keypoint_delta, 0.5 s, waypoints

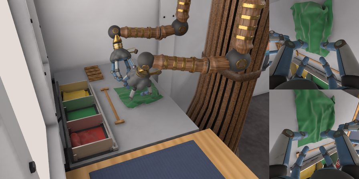R -73 703 1231, 20 86 -46, -41 -35 -84, 65, tips 0 -42 179, 42 0 179, 0 42 179, -42 0 179. L -9 703 1085, -18 87 46, 89 34 -29, 65, tips 0 43 179, 43 0 179, 0 -42 179, -43 0 178. Base. Camera 794, -1 54 84, 100 2 0

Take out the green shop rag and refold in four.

R478522494500495488503494498t500500500i500500500m500500500r500500500 L482521491490496510498494503t500500500i500500500m500500500r500500500 B500500500
